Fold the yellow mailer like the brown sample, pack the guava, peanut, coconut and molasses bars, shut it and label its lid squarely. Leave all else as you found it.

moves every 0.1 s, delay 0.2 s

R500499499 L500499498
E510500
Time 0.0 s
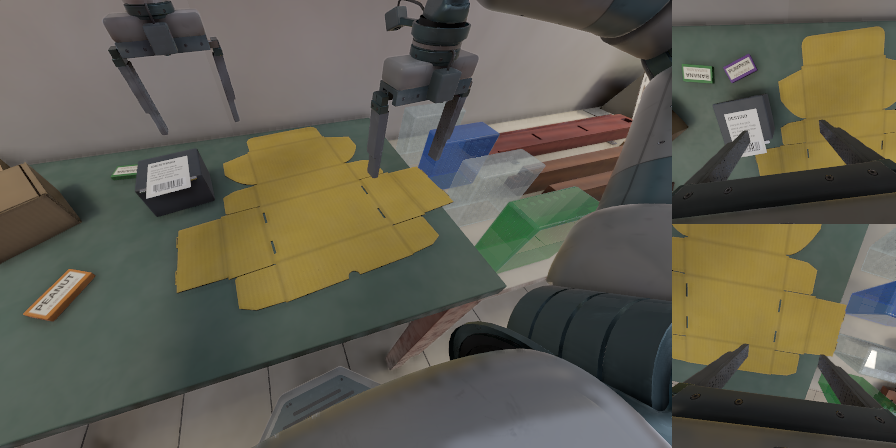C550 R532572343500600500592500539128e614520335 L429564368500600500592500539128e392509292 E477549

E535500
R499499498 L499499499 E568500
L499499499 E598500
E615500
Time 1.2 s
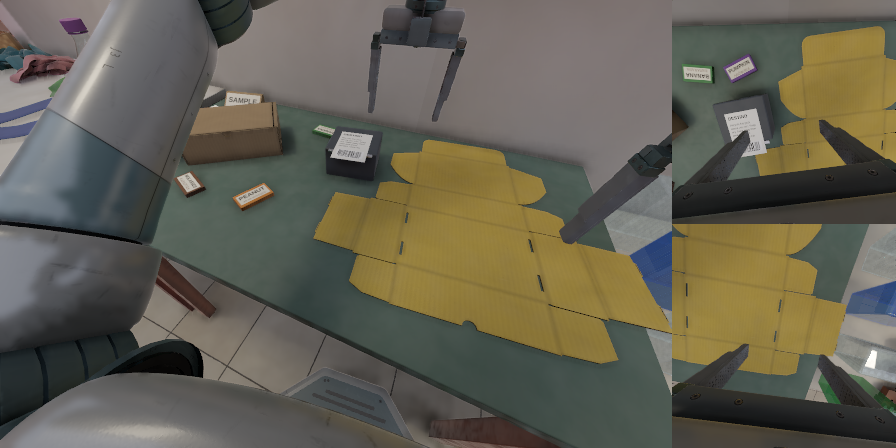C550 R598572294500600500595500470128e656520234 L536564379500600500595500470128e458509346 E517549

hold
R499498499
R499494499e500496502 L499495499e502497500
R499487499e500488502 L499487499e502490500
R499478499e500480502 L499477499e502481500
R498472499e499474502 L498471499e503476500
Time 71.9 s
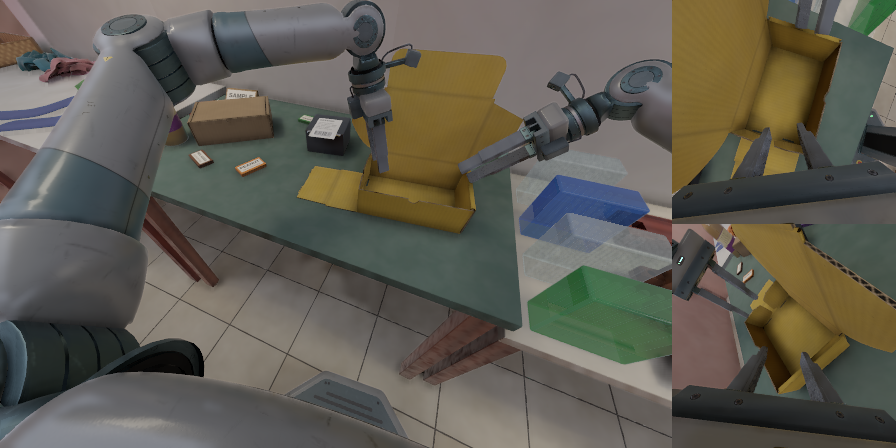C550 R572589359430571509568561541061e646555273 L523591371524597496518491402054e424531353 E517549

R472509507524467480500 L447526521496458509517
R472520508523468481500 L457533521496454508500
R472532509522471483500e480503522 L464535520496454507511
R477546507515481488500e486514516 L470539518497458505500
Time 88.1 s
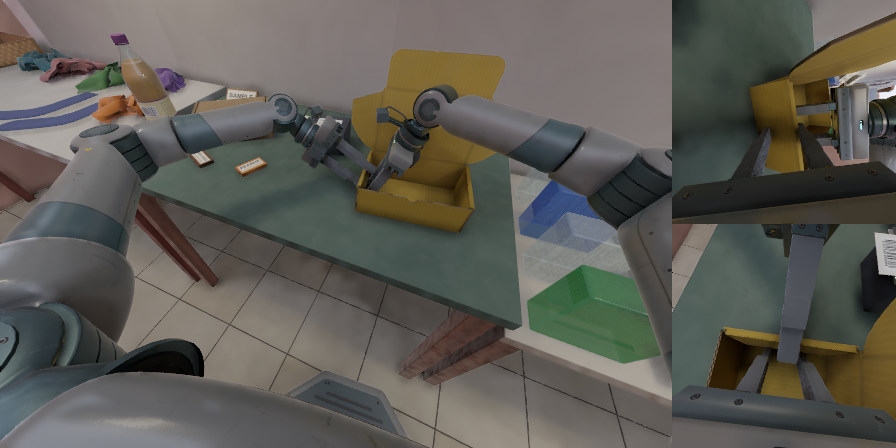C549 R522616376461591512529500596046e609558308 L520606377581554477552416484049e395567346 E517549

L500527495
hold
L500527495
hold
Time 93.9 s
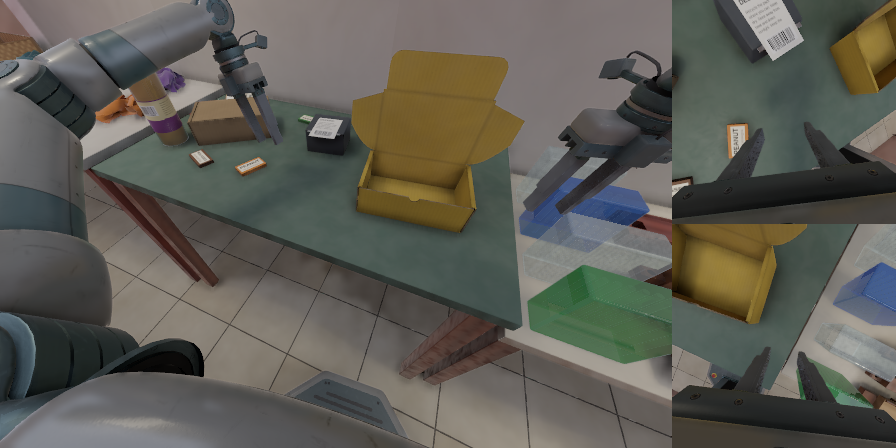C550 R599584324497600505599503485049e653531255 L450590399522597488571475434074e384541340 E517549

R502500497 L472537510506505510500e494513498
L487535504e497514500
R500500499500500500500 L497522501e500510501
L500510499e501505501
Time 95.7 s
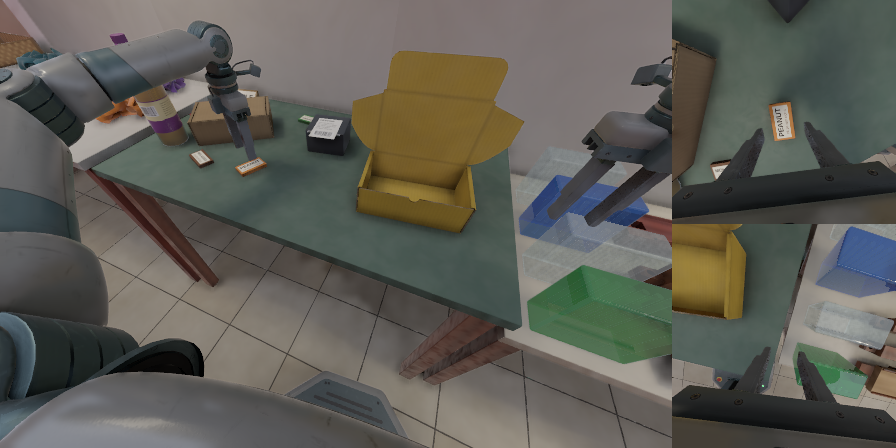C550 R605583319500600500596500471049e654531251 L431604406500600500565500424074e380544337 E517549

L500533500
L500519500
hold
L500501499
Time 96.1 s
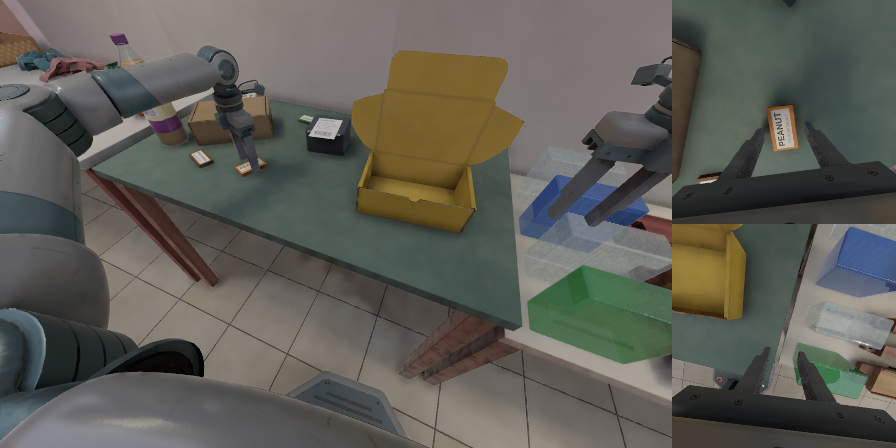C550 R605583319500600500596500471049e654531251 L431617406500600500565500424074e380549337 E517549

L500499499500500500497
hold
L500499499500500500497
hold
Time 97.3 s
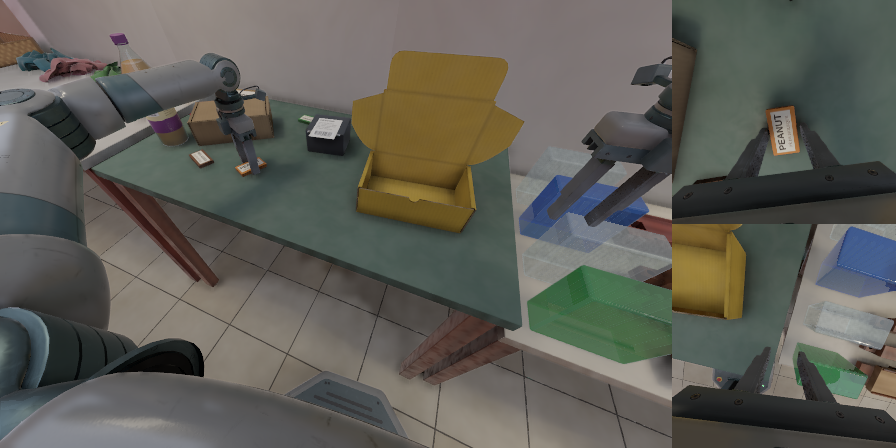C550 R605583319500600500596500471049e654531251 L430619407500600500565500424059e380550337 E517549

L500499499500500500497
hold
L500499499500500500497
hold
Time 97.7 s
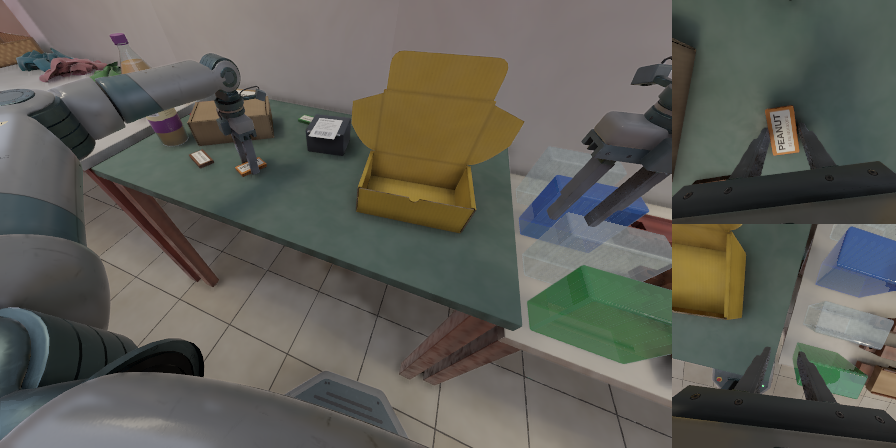C550 R605583319500600500596500471049e654531251 L431619407500600500565500424053e380550337 E517549

L500498499500500500497
hold
L500499499500500500497
L500499499
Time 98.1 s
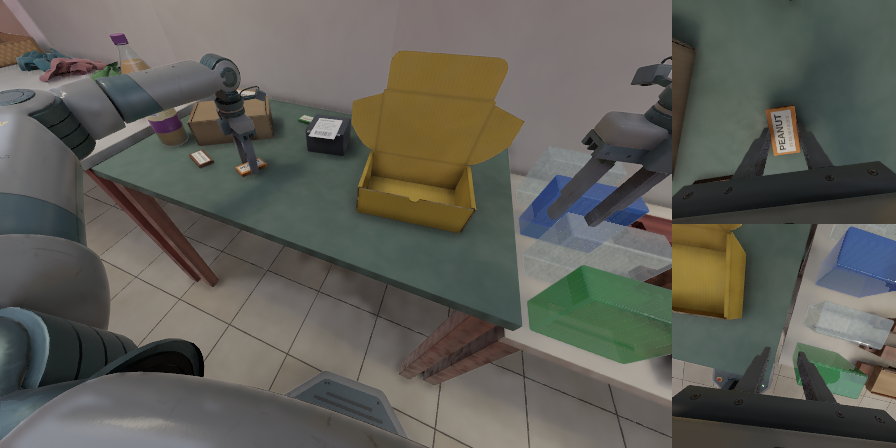C550 R605583319500600500596500471049e654531251 L430619407500600500565500424048e380550337 E517549

L500498499
L500491499
L500483499
L500472499
L501467499e503484500
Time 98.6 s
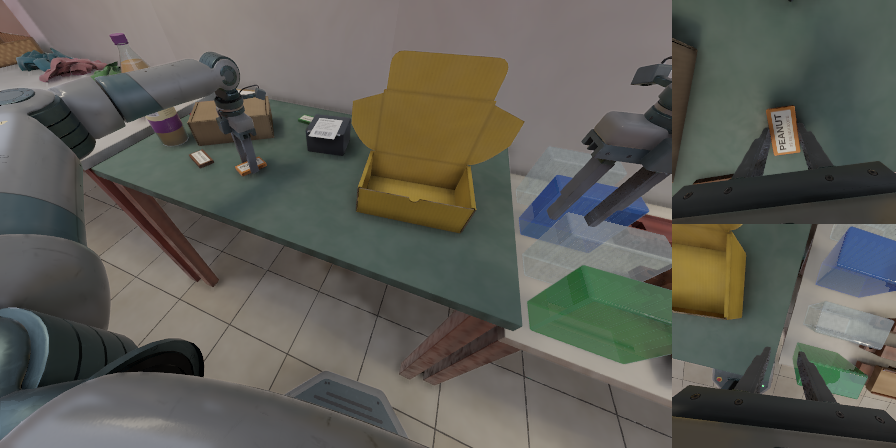C550 R605583319500600500596500471049e654531251 L430617407500600500565500424048e380550337 E517549

L501474499e503486500
L500486499e503492501
Le503500502
hold
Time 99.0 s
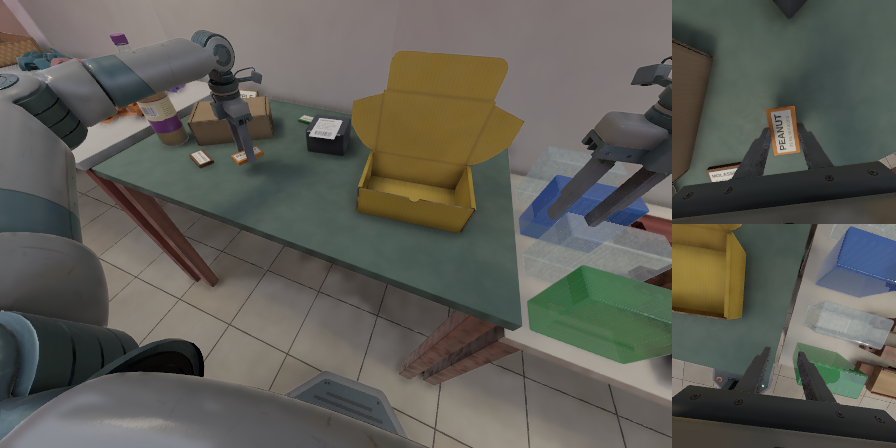C550 R605583319500600500596500471049e654531251 L431608407500600500565500424048e380545337 E517549

hold
L501474498
L506452497500499500500
L524446491501496500500
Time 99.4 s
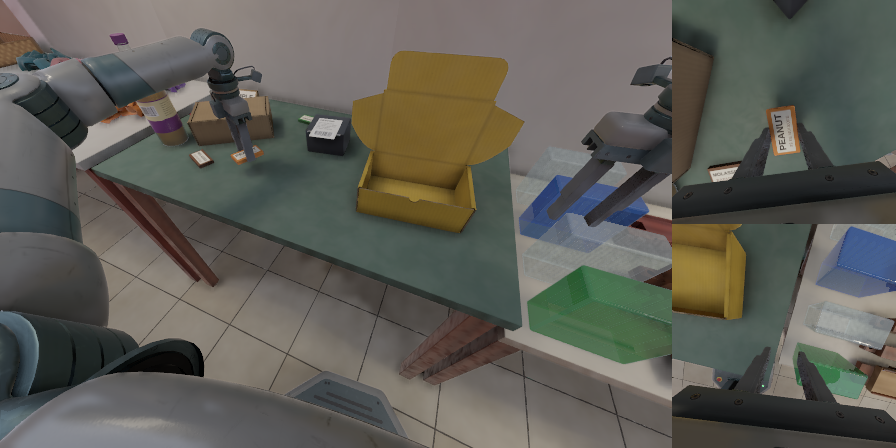C550 R605584319500600500596500471049e654531251 L430607407500600500565500424048e381545337 E517549

L545459484500493500500e522479511
L562477478500491500500
L569489476500490500500
L572497474500490500500
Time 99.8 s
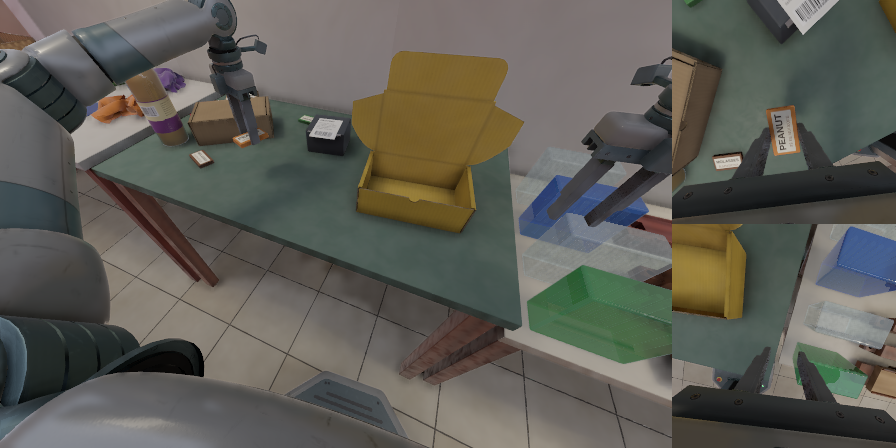C550 R605583319500600500596500471049e654531251 L441591403500600500569500428048e384539339 E517549

R500499499 L573499474500489500500e540493519
L573499474500489500500e544492519
L573499474499489499500e547491518
L572499474499489499500
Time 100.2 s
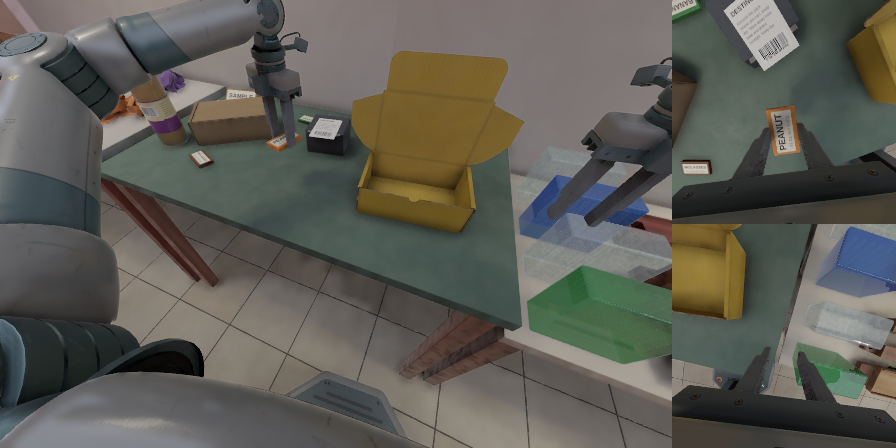C550 R605584319500600500596500471049e654531251 L467590394499600501578501438048e396535345 E517549

L572499474500489499500
L572499474500489499500
L573499474500489499500e560493511
L572499474500489499500e562493508
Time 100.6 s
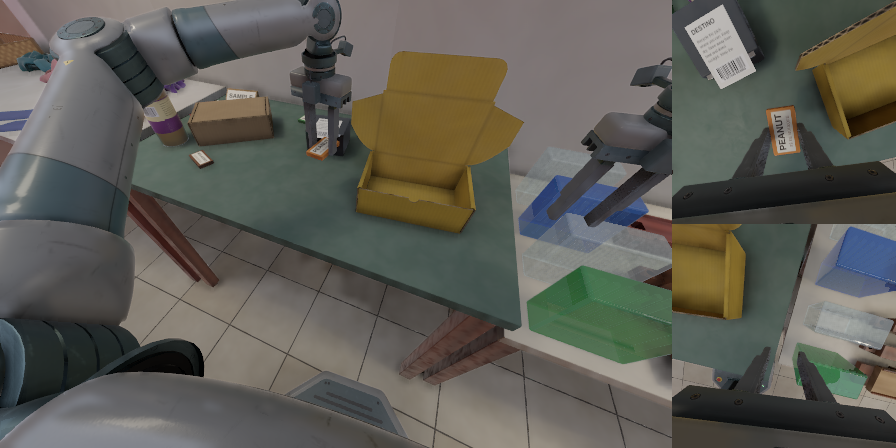C550 R605584319500600500596500471049e654531251 L494590385499600500586501449048e414532351 E517549

L572499475500489500500e564492504
L571501474500489500500
L568507476500490499500
L553527481500492499500
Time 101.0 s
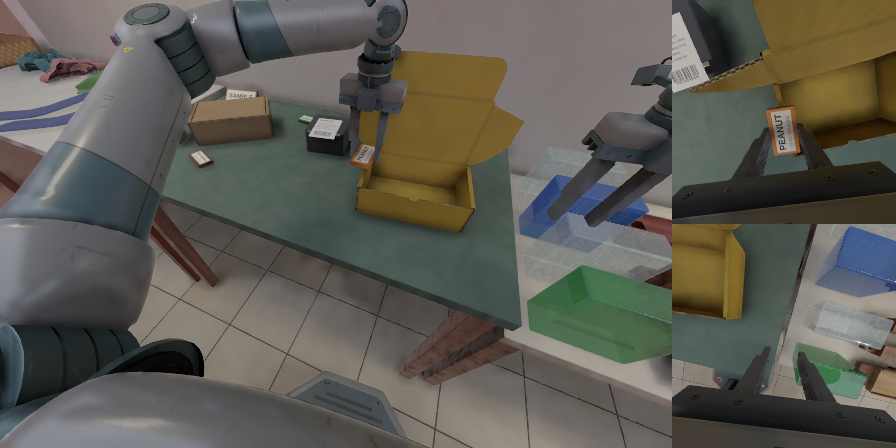C550 R605584319500600500596500471049e654531251 L517590377499600500592501460048e436529354 E517549

L535547487500495499500
L515558494e516533505
L504556498e506531505
L499544499e502525504
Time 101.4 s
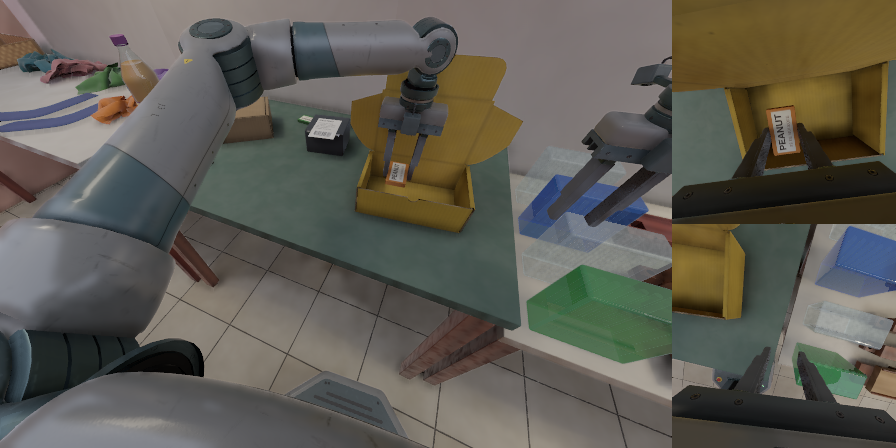C550 R605584319500600500596500471049e653531251 L538601369499600500596501471048e454533355 E517549

L499532498501500499516e499518502
L499517499e500510501
L499507499e501505500
Le500502500
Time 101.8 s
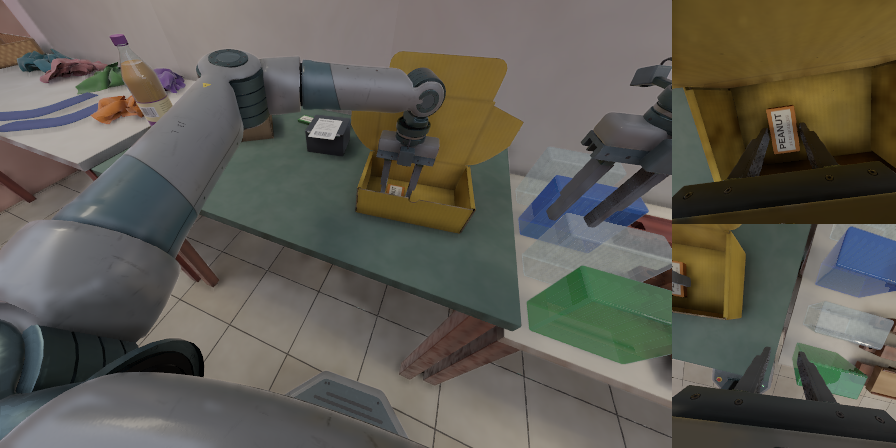C550 R605584319500600500596500471049e654530251 L539617369499600500596501471064e456542356 E517549

hold
hold
hold
hold
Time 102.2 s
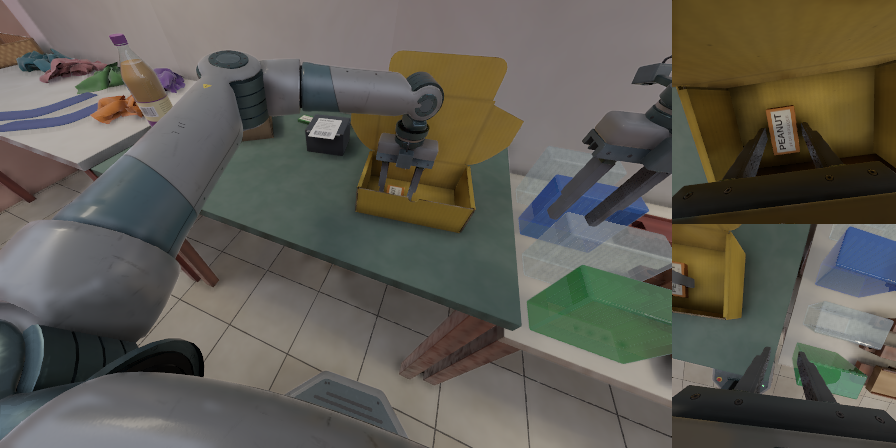C550 R605584319500600500596500471049e654531251 L539618369499600500596501471064e455543356 E517549

hold
hold
hold
L498499500
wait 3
L499476499
L498453499
L496432500500499500500
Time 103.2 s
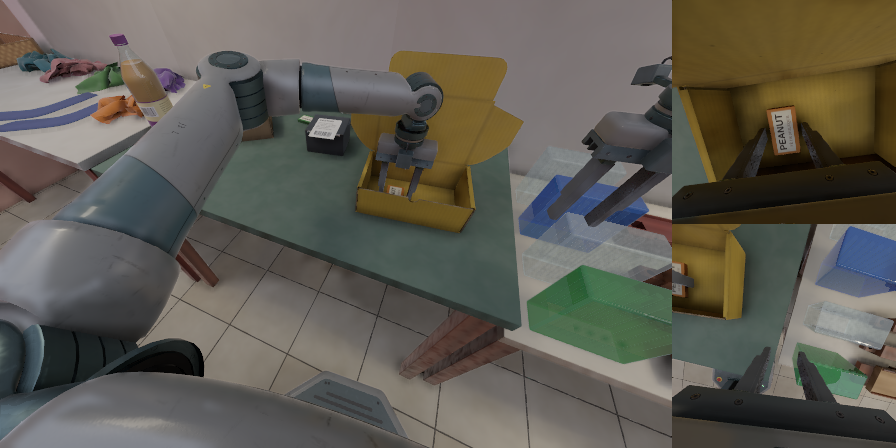C550 R605584319500600500596500471049e654531251 L539618369499600500596501471064e455543356 E517549

L489428502500498500500
L467444509500494500500e474471496
L443467516500489500503e453483499
L426487522499486500500e437494499
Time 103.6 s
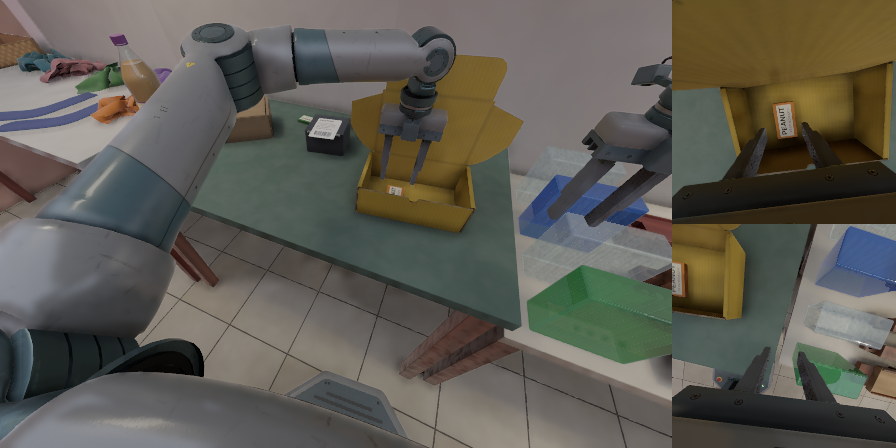C550 R605584319500600500596500471049e654531251 L538601369499600500596501472064e454533354 E517549

L421496523499485500500e434501497
L421499524500485500500e435504494
L422499523500485501500e438506491
L421499523500485501500e442507489
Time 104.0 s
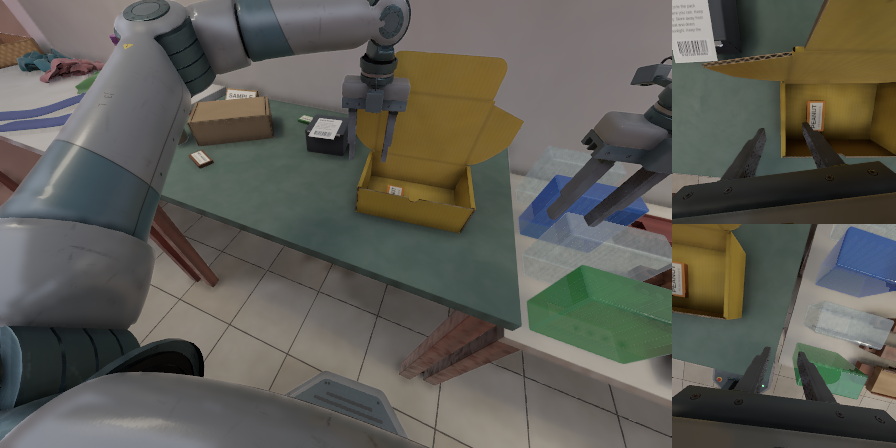C550 R605584319500600500596500471049e654531251 L515589377500600500599500487067e433528354 E517549

L421500523500485500503e444507486
L421500523500485500500e447507484
L421500523500485500500e450508482
L421499523500485501500e456508482
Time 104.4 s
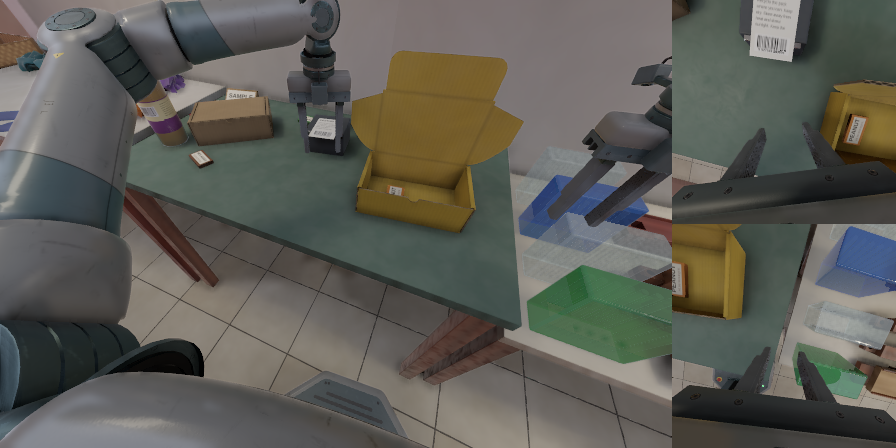C550 R605584319500600500596500471049e654531251 L487589386500600500600500507069e410530349 E517549

L422499523500485501500e460508481
L422499523500485501500e465507482
L422499523500485501503e469506482
L422499523500485501500
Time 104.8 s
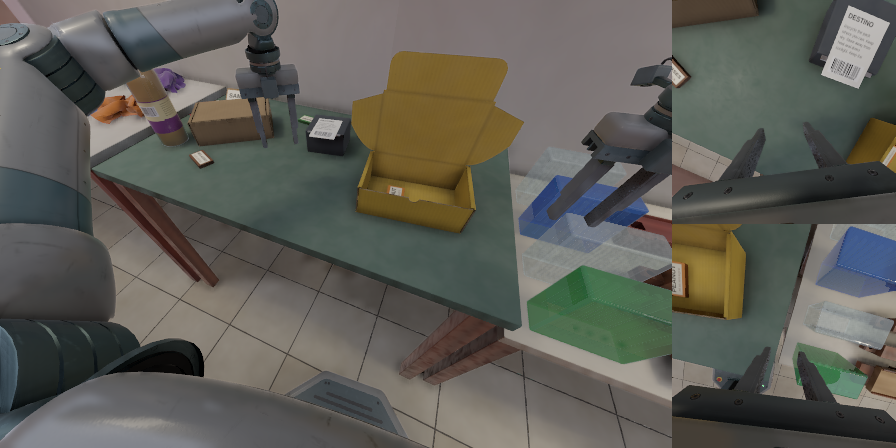C550 R605584319500600500596500471049e654531251 L462590394500600500597500523070e392533342 E517549

L422499523500485501500
L422499523501485501500
L422499523501485501500e487504491
L422499523501485501500e493500495
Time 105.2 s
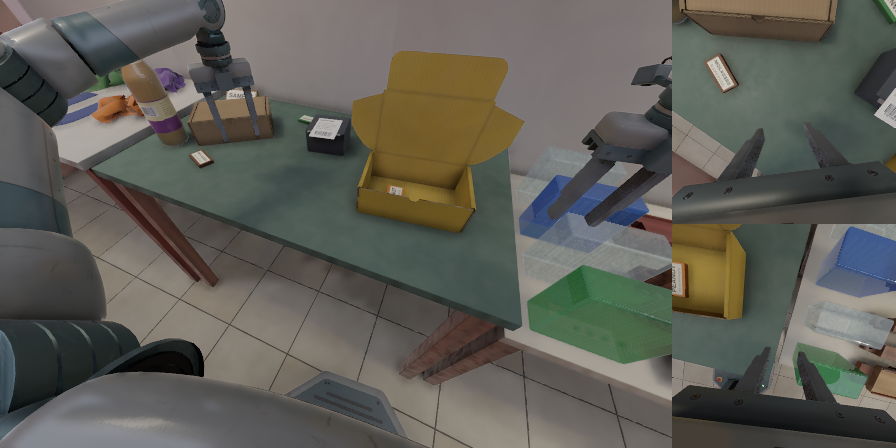C550 R605583319500600500596500471049e654531251 L429589404500600499590500544073e381535336 E517549

L424501523501485501503
L434514520501487501500
L449528515501490501500
L470537509
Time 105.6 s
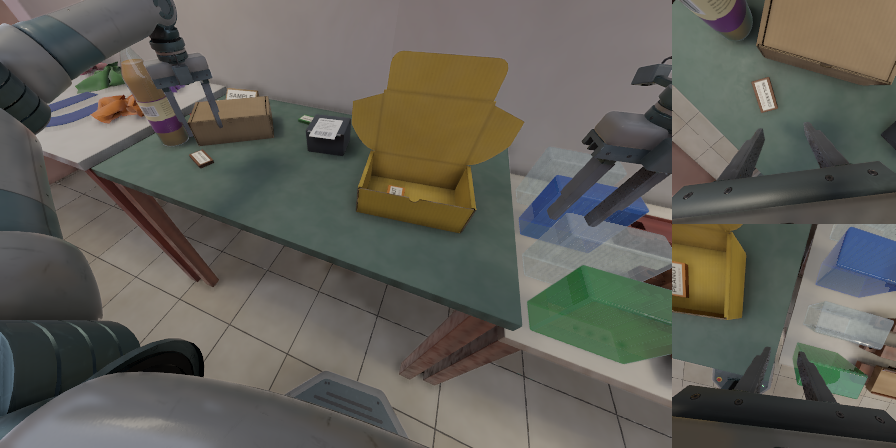C550 R605583319500600500596500471049e654531251 L401590413500600499580500560073e376536333 E517549

L488535504
L498523501
hold
hold
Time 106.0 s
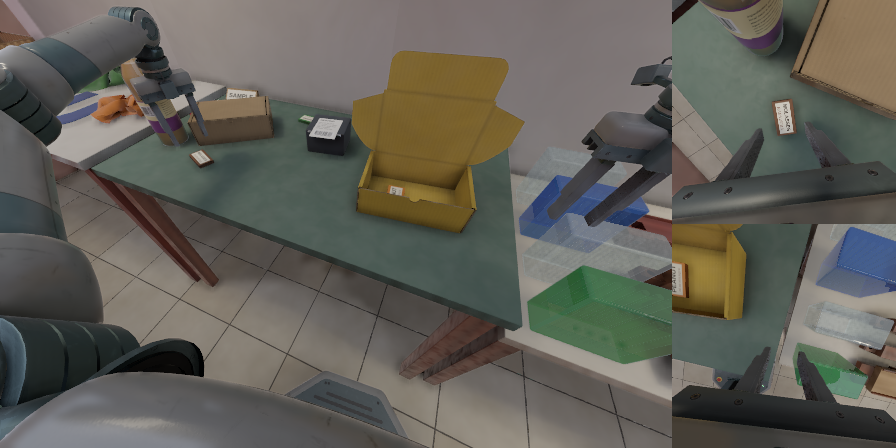C550 R605583319500600500596500471049e654531251 L387602417500600499574500567076e376542333 E517549

L501499498500499500500
hold
hold
hold
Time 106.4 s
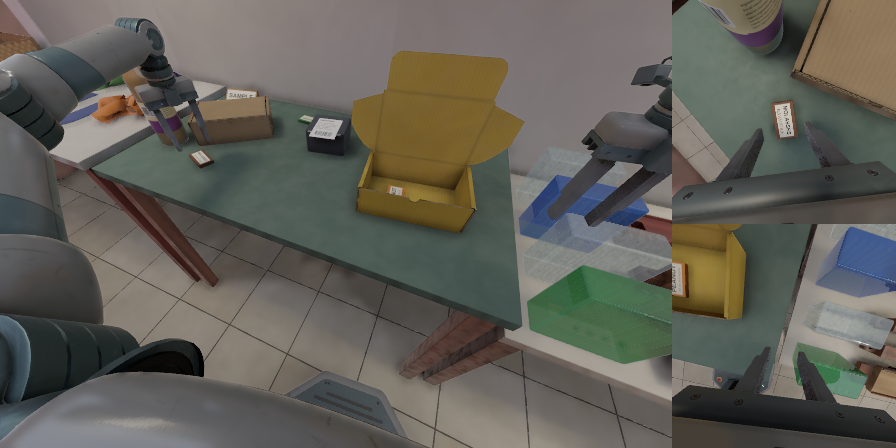C550 R605583319500600500596500471049e654531251 L387604418500600500574500567076e375543333 E517549

hold
L502498498
hold
hold
L501498499
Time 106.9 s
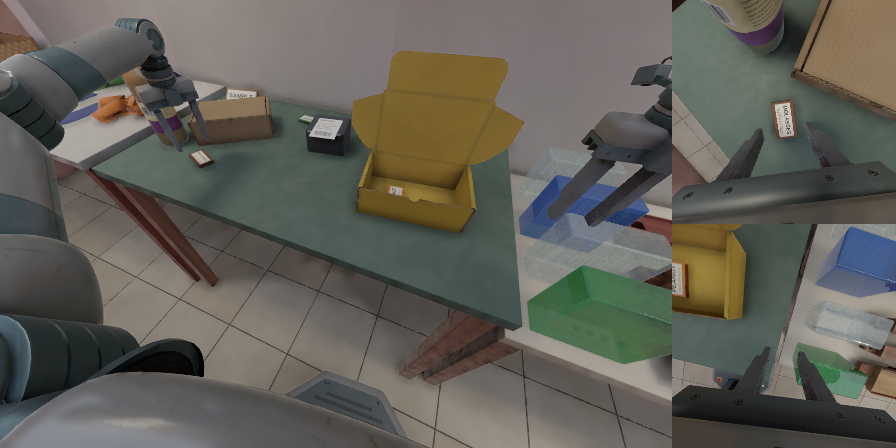C550 R605583319500600500596500471049e654531251 L387604417500600500574501567076e375543333 E517549

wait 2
L499516500500501500497
L497533502e503513503
L496540503e504515504
L497533503e505513505
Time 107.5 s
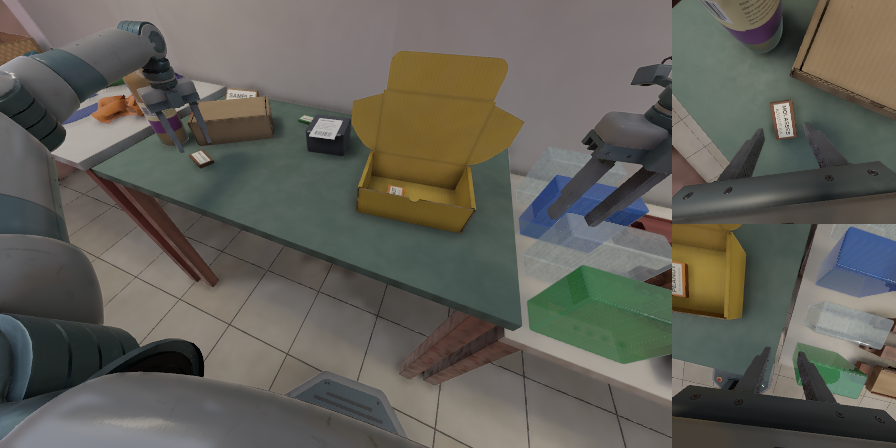C550 R605583319500600500596500471049e654531251 L387607418500600500574501567073e375544333 E517549

L499519501e504508503
hold
hold
L501498498500500500497
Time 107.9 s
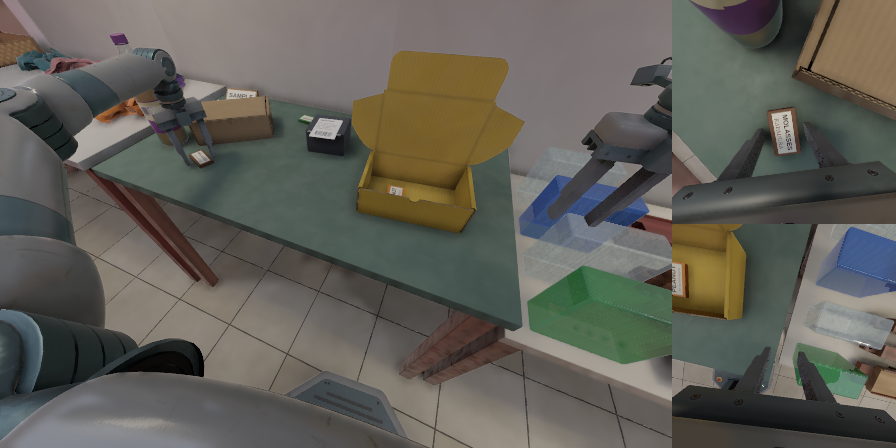C550 R605584319500600500596500471049e654531251 L386619419500600499574501567073e376548334 E517549

hold
L500498499500500500497
hold
L500498499501500500497
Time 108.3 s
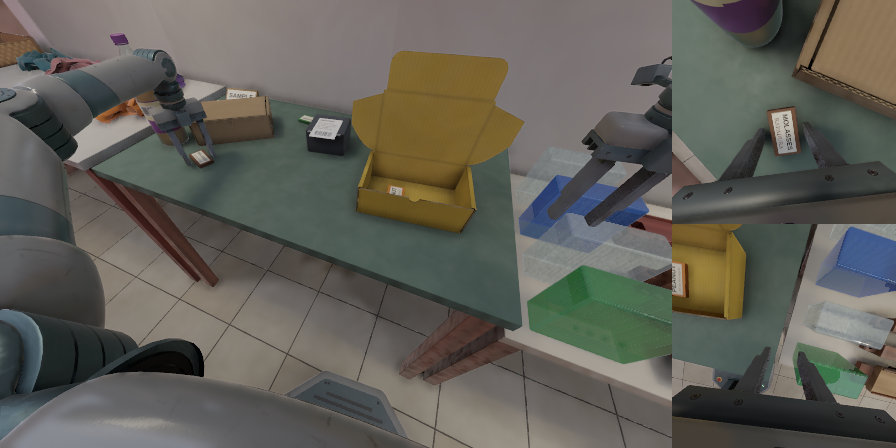C550 R605583319500600500596500471049e654531251 L386619419500600499574501567070e376548334 E517549

hold
L501499499500500500497
hold
L501499499500500500497
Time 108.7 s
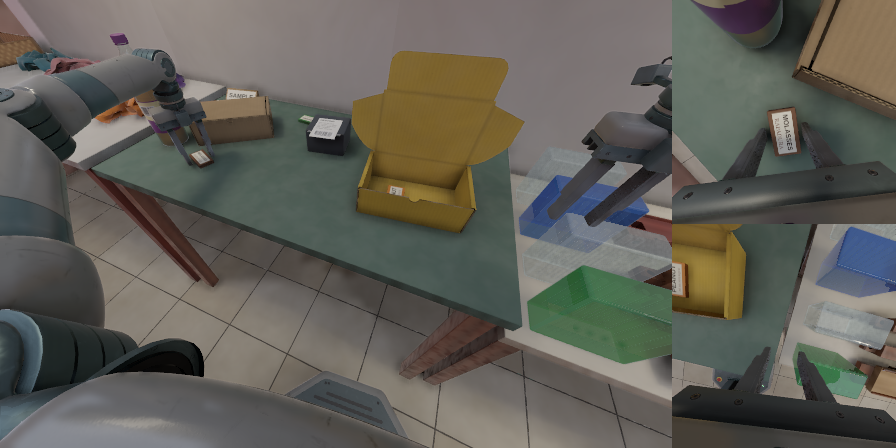C550 R605583319500600500596500471049e654531251 L386619419500600500574500567061e376548334 E517549

hold
L500498498500500500497
hold
L500498499500500500497
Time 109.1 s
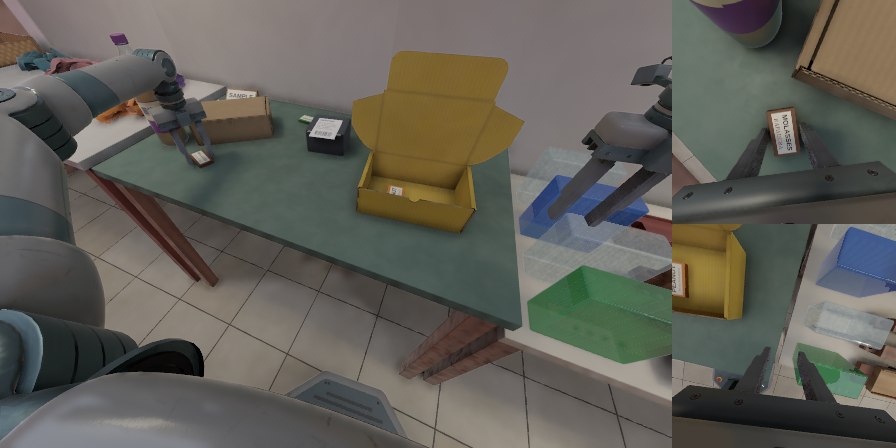C550 R605583319500600500596500471049e654531251 L386619419500600500574500567055e376549334 E517549

hold
L501499499500500500497
hold
L501499498500500500497
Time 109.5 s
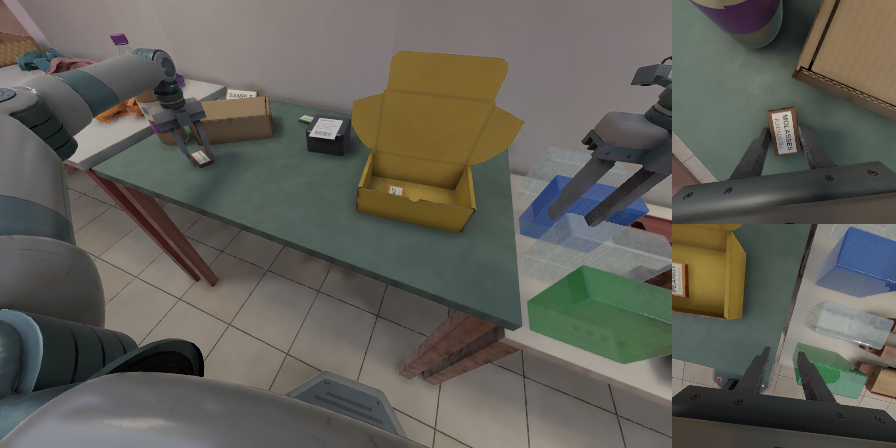C550 R605583319500600500596500471049e654531251 L386619419500600499574500567049e376548334 E517549

hold
L500497499501500500497
L500491499
L500483499
L500472498
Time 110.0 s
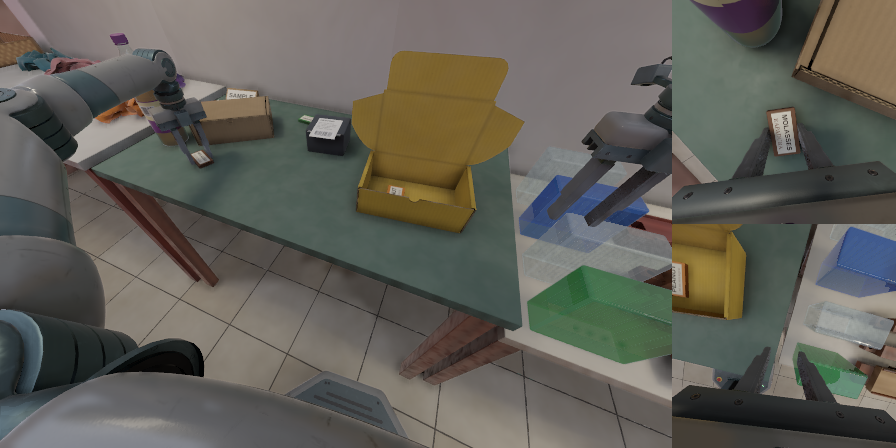C550 R605583319500600500596500471049e654531251 L386619419500600499574501567048e376548334 E517549

L501466498
L501473499
hold
L500496499
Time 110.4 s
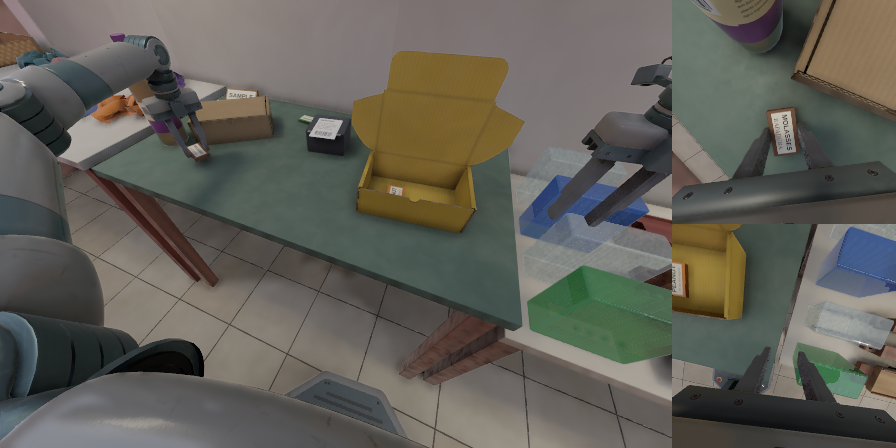C550 R605583319500600500596500471049e654531251 L386611419500600500574500567048e376546333 E517549

hold
hold
L502473498
L507450496500501500500e509478505
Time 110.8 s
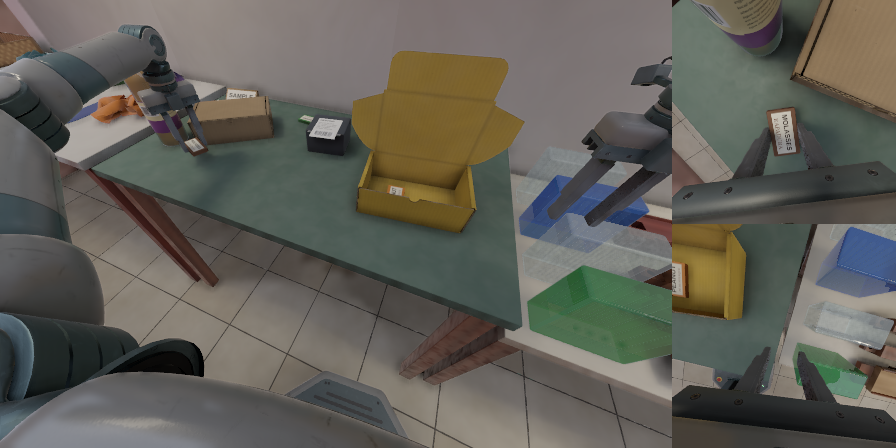C550 R605583319500600500596500471049e654531251 L386608419500600500574500567048e376544334 E517549

L527444491500504500500e508475502
L549459483500508501500e505480501
L566478478500511501500
L573491476499512500500
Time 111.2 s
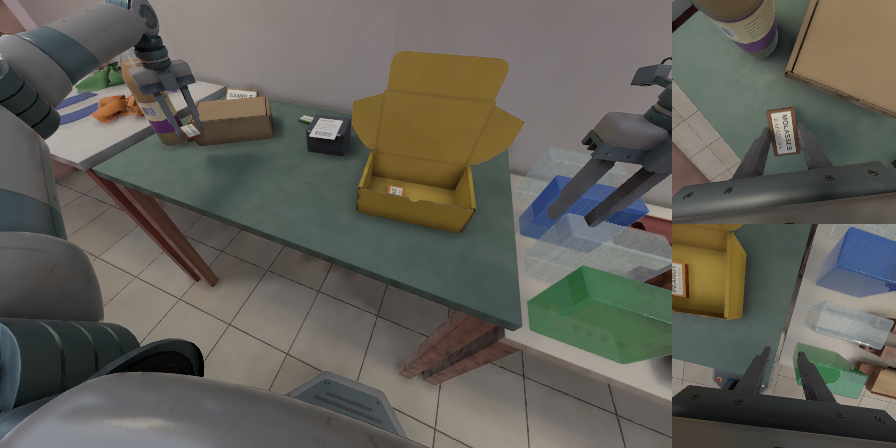C550 R605584319500600500596500471049e654531251 L392593417500600500576500565048e377539334 E517549

L576498475499513499500
L578499474499513499500e515496510
L578499473500513499500e520494514
L579499474500513499500e525493516
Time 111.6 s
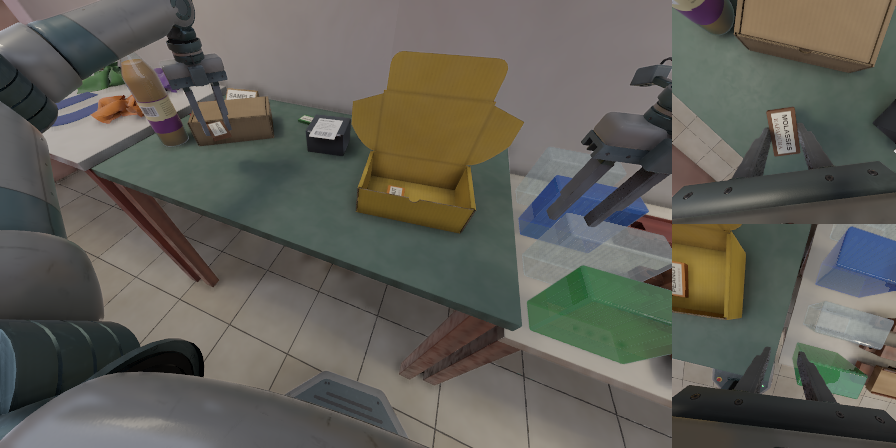C550 R605584319500600500596500471049e654531251 L414589410499600500584501554048e378536334 E517549

L578500474499513499500
L578500474499513499500
L578500474499513499500
L578500474500513499500e543492521
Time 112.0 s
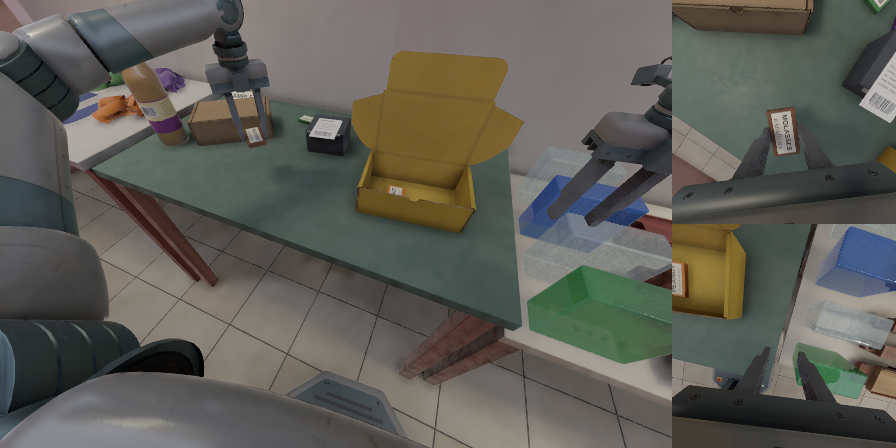C550 R605583319500600500596500471049e654531251 L446589400499600500593501537048e385534339 E517549

L578499474500513499500
L577498474500513499500
L576499475500513500500
L576499475500513500500e558495517
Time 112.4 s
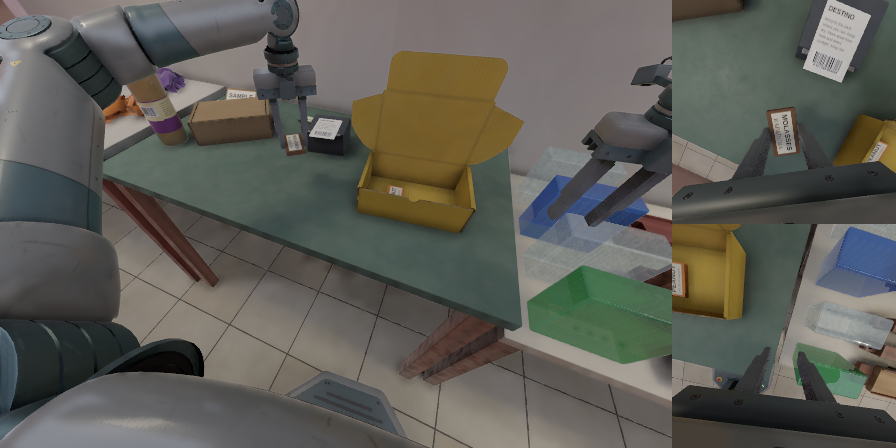C550 R605584319500600500596500471049e654531251 L474589390499600500598501521048e400531346 E517549

L576499475500513499500e561494514
L576499475500513499500e564495511
L576499475500513499500e566497508
L576499475500513499500e569498505
